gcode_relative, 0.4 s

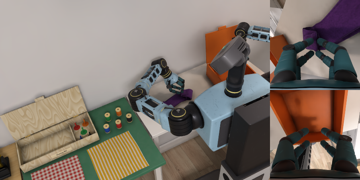R 412 -335 955, -1 1 -100, -26 -96 0, 28, tips 19 -22 131, 19 22 131, -19 22 131, -19 -22 131. L 479 1 851, -29 -44 -85, 47 71 -53, 7, tips 18 12 130, 19 -11 129, -19 -10 129, -19 9 129. Base. Camera -580 602 2042, 69 -21 -69, -40 -91 -12

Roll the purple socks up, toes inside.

T1 G91 G1 X0.0 Y0.0 Z0.0 A0.0 B0.0 C0.0 S28.3
T2 G91 G1 X-11.1 Y-15.4 Z21.6 A18.5 B-11.9 C-3.5 S34.9
T2 M100 (thumb) 0.0 3.4 0.4
T2 M100 (index) 0.0 -3.9 0.3
T2 M100 (middle) 0.0 -3.4 0.7
T2 M100 (ring) 0.0 3.7 0.7
